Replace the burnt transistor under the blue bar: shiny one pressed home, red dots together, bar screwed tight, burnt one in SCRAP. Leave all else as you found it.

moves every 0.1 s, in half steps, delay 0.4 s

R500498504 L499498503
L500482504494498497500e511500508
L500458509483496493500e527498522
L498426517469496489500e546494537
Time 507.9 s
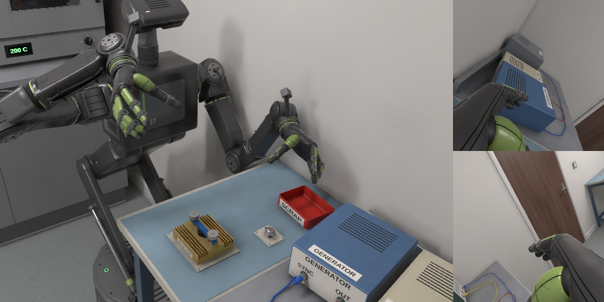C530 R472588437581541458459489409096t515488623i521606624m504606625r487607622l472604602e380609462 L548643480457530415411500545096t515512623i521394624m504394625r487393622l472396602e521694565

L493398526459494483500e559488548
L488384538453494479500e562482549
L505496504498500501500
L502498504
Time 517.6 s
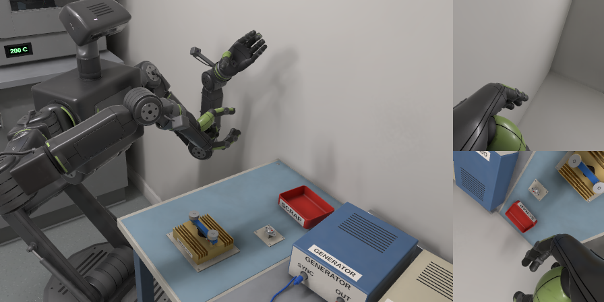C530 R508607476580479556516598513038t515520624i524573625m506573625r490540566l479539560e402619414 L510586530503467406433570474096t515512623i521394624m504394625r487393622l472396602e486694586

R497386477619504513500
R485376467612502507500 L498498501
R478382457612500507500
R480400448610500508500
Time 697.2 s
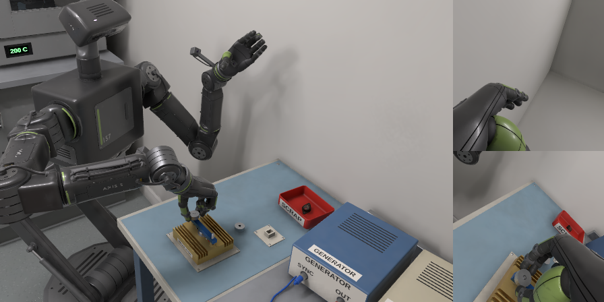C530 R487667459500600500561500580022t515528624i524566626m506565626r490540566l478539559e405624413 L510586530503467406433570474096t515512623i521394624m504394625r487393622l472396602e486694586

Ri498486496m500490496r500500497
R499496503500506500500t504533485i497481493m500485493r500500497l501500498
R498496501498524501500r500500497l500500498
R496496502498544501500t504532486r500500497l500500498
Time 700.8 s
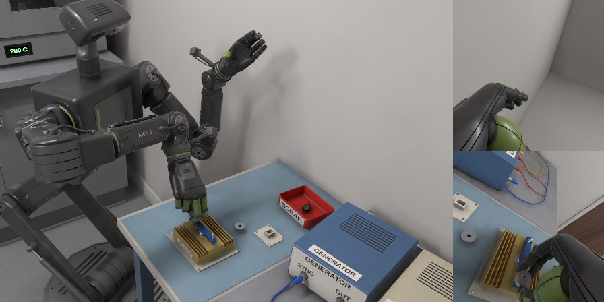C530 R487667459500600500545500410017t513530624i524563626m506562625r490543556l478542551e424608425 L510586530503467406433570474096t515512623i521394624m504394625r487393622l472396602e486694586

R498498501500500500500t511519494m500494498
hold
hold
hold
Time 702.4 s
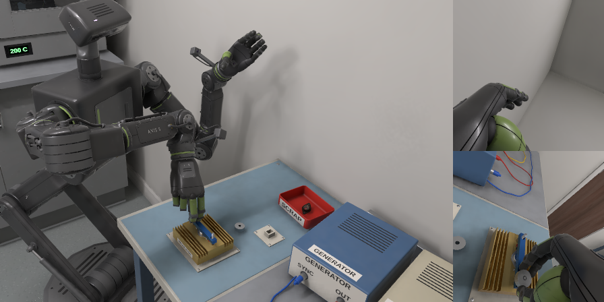C530 R487667459500600500529500404019t513529624i524564626m506563625r490543556l478542551e428606428 L510586531503467406433570474096t515512623i521394624m504394625r487393622l472396602e486694586

Rt501499500l501499505
Rr500500504
Ri499500500r500500502l500500503
Rr500500502
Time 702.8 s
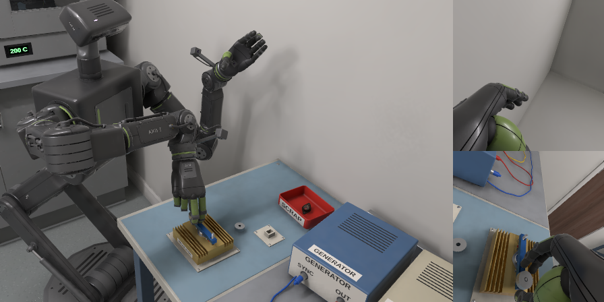C530 R487667459500600500529500404034t514522624i524572626m506571625r490542557l478541553e428606428 L510586531503467406433570474096t515512623i521394624m504394625r487393622l472396602e486694586

Rl500500502
R501486502500498500500r500500502
R505470502499494498500r500499501
R519468506496472493500r500499501
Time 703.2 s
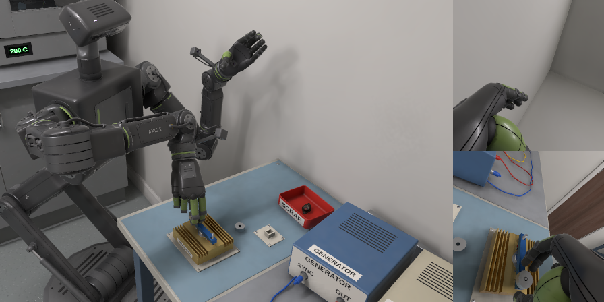C530 R487667459500600500529500404037t515521624i524573625m506572625r490541564l478539558e428606428 L510586531503467406433570474096t515512623i521394624m504394625r487393622l472396602e486694586

R534480509494440488500
R548492511489418483500e463512472
R553500511488410481500e458522468
R557510511492408488500e464532469
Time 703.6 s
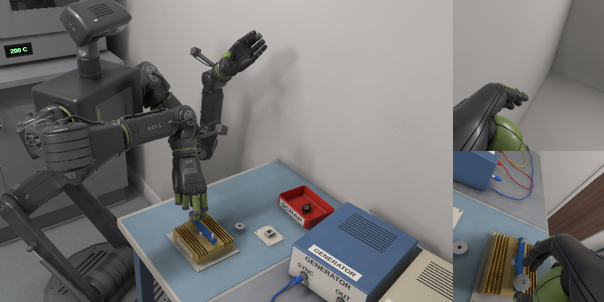C530 R488663459501600499533499406037t515521624i523573625m506572625r490541566l478539559e427605429 L510586531503467406433570474096t515512623i521394624m504394625r487393622l472396602e486694586

R560522512495408503500e479534477
R561530509497412511500e499532489
R557536511497418515500e519522502
R550534510498428514500e532520510
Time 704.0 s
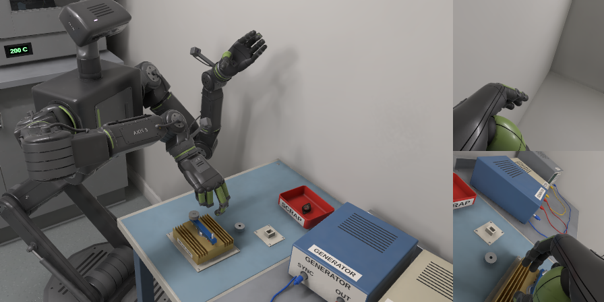C530 R499662462513599497580488441037t515521624i523573625m506572625r490540566l478539559e420607424 L510586531503467406433570474096t515512623i521394624m504394625r487393622l472396602e486694586

R540526508499446512500e533520512
R525518505501464506500e525518509
R509506504
R501500502500496500500
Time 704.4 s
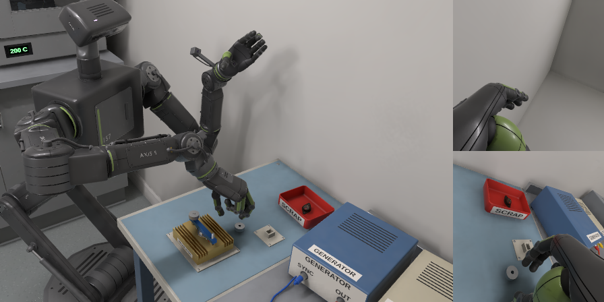C530 R512669464504600500600496499037t515521624i523573625m506572625r490540566l478539559e420613421 L510586530503467406433570474096t515512623i521394624m504394625r487393622l472396602e486694586

hold
R498498501
R498506501
R498520501
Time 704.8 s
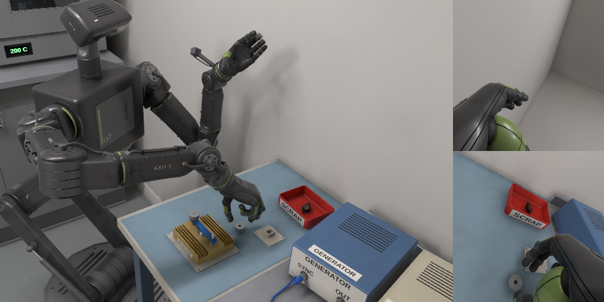C530 R517673465500600501598500521037t515521624i523573625m506572625r490540566l478539559e425616423 L510586530503467406433570474096t515512623i521394624m504394625r487393622l472396602e486694586

R498532501
R496534502
R498524501
R498510501
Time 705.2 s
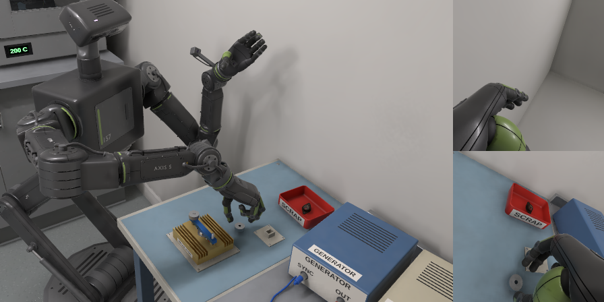C530 R517675465500600500598500521037t515521624i523573625m506572625r490540566l478539559e426617423 L510586531503467406433570473096t515512623i521394624m504394625r487393622l472396602e486694586

hold
hold
Rt500511500i500490500m500490500
Ri500489500m500489500
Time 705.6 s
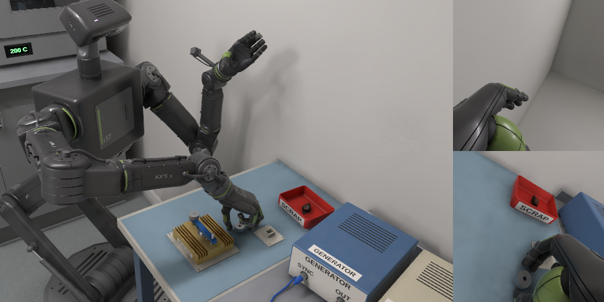C530 R516680465500600501598500521037t515521624i523573625m506572625r490540566l478539559e426619423 L510586530503467406433570474096t515512623i521394624m504394625r487393622l472396602e486694586

Rt500503500i500497500m500498500
Rt501510497i500497499m500496498r500500499l501500499
Rt502520493i499493497m500492496r500500497l501500497
Rt503529490i498486496m499486495
Rt503525491i498486496r500500497
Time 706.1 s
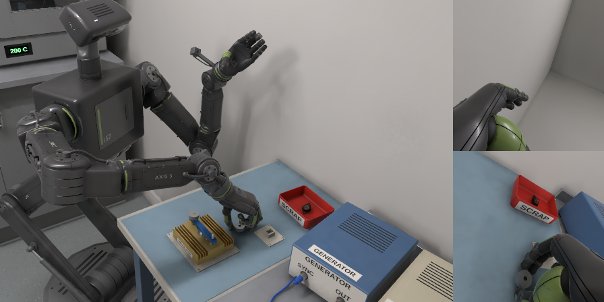C530 R516680465500600500598500521023t515528625i523566625m506565625r490540566l478539559e426619423 L510586531503467406433570474096t515512623i521394624m504394625r487393622l472396602e486694586

Rr500500497l500500498
Ri498485495l500500498
Rt502524491r500500497l501501498
Rr500500497l501501498
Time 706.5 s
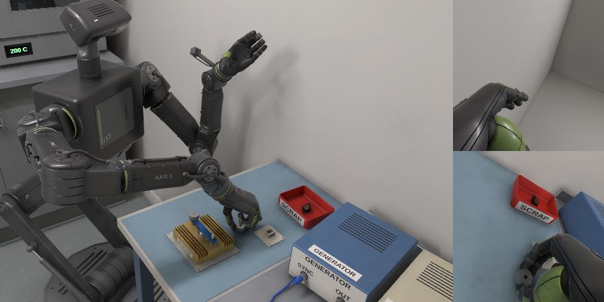C530 R516680465500600500598500521018t515532623i524565625m506564624r490540563l479539557e426619423 L510586530503467406433570474096t515512623i521394624m504394625r487393622l472396602e486694586

R498490501
R498472501r500501497l500500498
R496450497499494498500
R490432489500480500500
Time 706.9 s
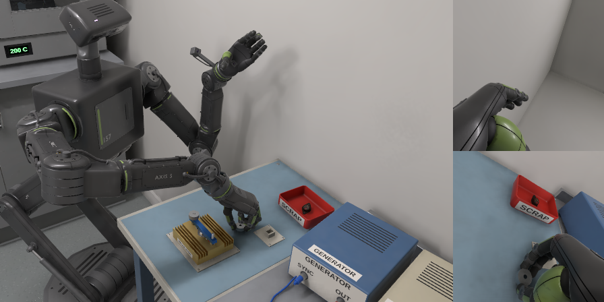C530 R516680465500600500598500521017t515532624i523565625m505562624r490540560l479540554e426619423 L510586530503467406433570474096t515512623i521394624m504394625r487393622l472396602e486694586

R483428480500462500500r499501499l500501499
R474436468500442500500
R471448461500426500500
R468460456500418500500r500502499l500501499
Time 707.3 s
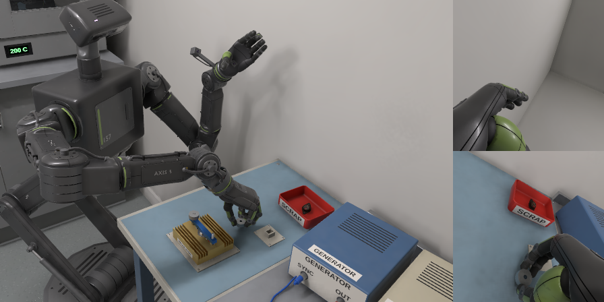C530 R516673465500600500597500524017t515532624i523565625m505562624r491541557l479540552e424617422 L510586531503467406433570474096t515512623i521394624m504394625r487393622l472396602e486694586

R466472457500414500500
R466486457498412501500
R466500457498414501500
R467514458498416501500e549508529
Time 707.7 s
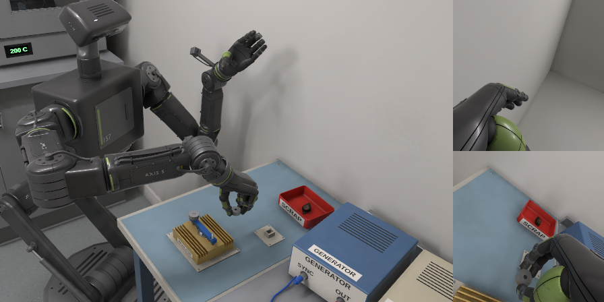C530 R511661457500600500577500564017t515532624i523565625m505562624r490541557l478541551e422621420 L510586530503467406433570474096t515512623i521394624m504394625r487393622l472396602e486694586

R470520464498426501500e544504529
R476516472499444503500e534504527
R484512481499464503500e526502520
R492504493498482501500
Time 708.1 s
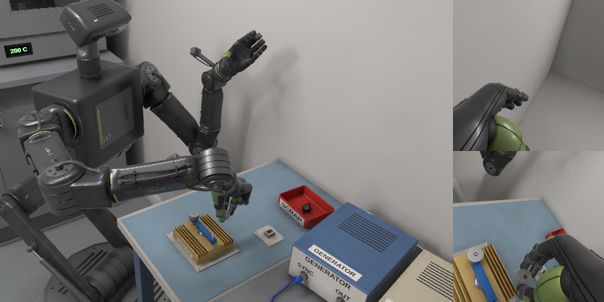C530 R504659447501600500524499597017t515532624i523565625m505562624r490543556l478542551e430625424 L510586530503467406433570474096t515512623i521394624m504394625r487393622l472396602e486694586

R496500500498494501500
hold
hold
hold
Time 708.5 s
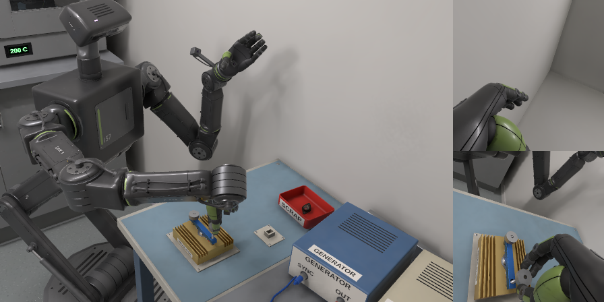C530 R500662442500600501490499599017t515532624i523565625m505562624r490543556l478542551e434625427 L510586530503467406433570474096t515512623i521394624m504394625r487393622l472396602e486694586

hold
R498500501
R499504503
R499508503
R498508501
R498508501
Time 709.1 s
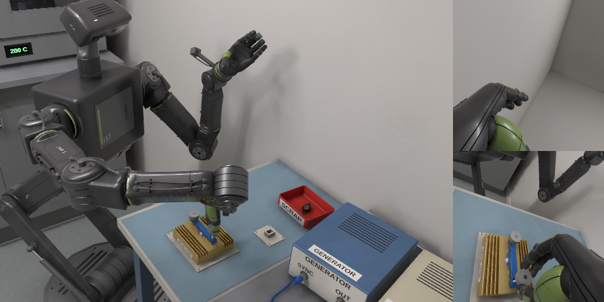C530 R500662442500600500487500599017t515532624i523565625m505562624r490543556l478542551e435625428 L510586530503467406433570474096t515512623i521394624m504394625r487393622l472396602e486694586

R498508501
R498508501
R498508501
hold
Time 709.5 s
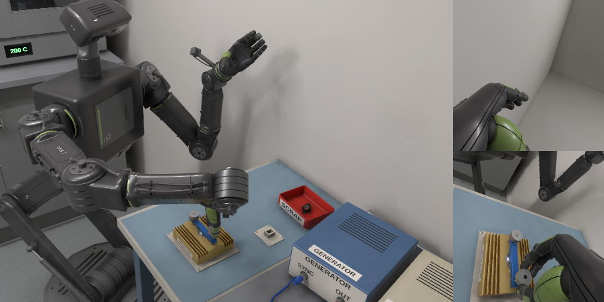C530 R500664442500600500487500599017t515532624i523565625m505562624r490543556l478542551e435626428 L510586530503467406433570474096t515512623i521394624m504394625r487393622l472396602e486694586

R498500501
hold
hold
R498500501499512498500
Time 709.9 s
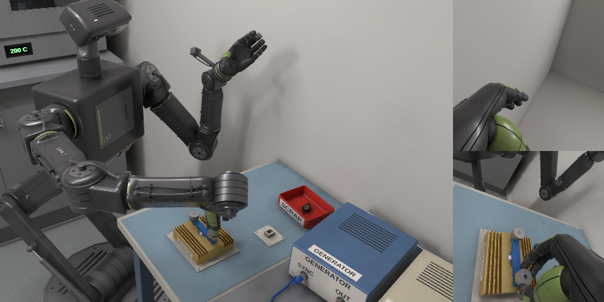C530 R500666442500600500487500599017t515532624i523565625m505562624r490543556l478542551e435627428 L510586530503467406433570474096t515512623i521394624m504394625r487393622l472396602e486694586

R497500499499528498500
R497500499500556500500
R497500499498582501500e424498454
R497500499500600500500
R497500499499608498500
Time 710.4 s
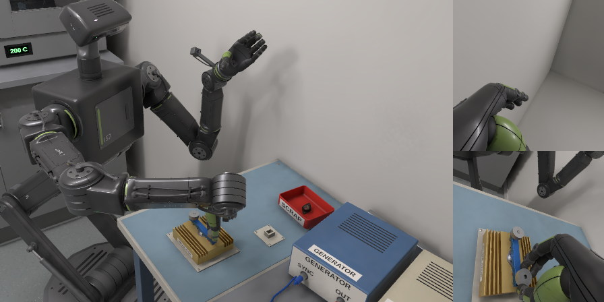C530 R500666442500600500496500600016t514532624i523565625m505562624r490543556l478542551e432628425 L510586531503467406433570474096t515512623i521394624m504394625r487393622l472396602e486694586

R497500499499604498500e417478471
R497500499501596497500
R498500501502590499500e452468491
R498500501502586499500
